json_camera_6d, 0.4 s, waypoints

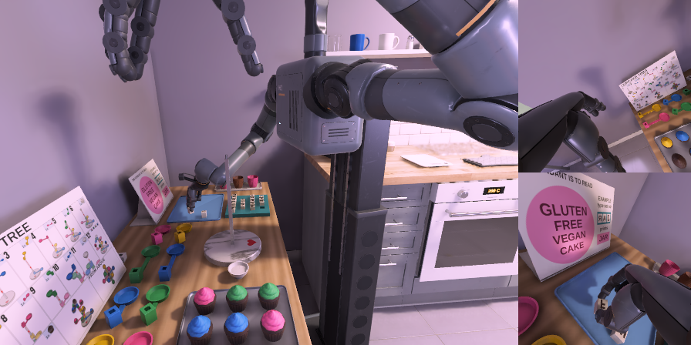R -296 151 1150, -18 97 16, -37 -21 91, 5, tips 16 31 123, 25 61 124, 6 44 70, -13 40 62. L -64 -107 261, 3 95 31, 97 -10 21, 96, tips 17 13 122, 29 -106 123, 6 -107 125, -18 -107 121. Base. Camera 549, -3 -95 -31
{"right": {"position": [-0.296, 0.151, 1.150], "rotation": [-0.913, -0.105, -0.394, -0.366, -0.213, 0.906], "gripper": 0.005, "thumb": [0.016, 0.031, 0.123], "index": [0.025, 0.061, 0.124], "middle": [0.006, 0.044, 0.070], "ring": [-0.013, 0.040, 0.062]}, "left": {"position": [-0.064, -0.107, 0.261], "rotation": [-0.233, -0.299, 0.925, 0.972, -0.102, 0.212], "gripper": 0.096, "thumb": [0.017, 0.013, 0.122], "index": [0.029, -0.106, 0.123], "middle": [0.006, -0.107, 0.125], "ring": [-0.018, -0.107, 0.121]}, "base": [0.000, 0.000, 0.000]}

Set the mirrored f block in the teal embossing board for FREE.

{"right": {"position": [-0.283, 0.125, 1.153], "rotation": [-0.772, -0.031, -0.635, -0.623, -0.159, 0.765], "gripper": 0.000, "thumb": [0.018, 0.041, 0.120], "index": [0.024, 0.051, 0.121], "middle": [0.006, 0.044, 0.066], "ring": [-0.013, 0.041, 0.058]}, "left": {"position": [-0.064, -0.107, 0.261], "rotation": [-0.233, -0.299, 0.925, 0.972, -0.101, 0.212], "gripper": 0.096, "thumb": [0.017, 0.013, 0.122], "index": [0.029, -0.106, 0.123], "middle": [0.006, -0.107, 0.125], "ring": [-0.018, -0.107, 0.121]}, "base": [0.000, 0.000, 0.000]}
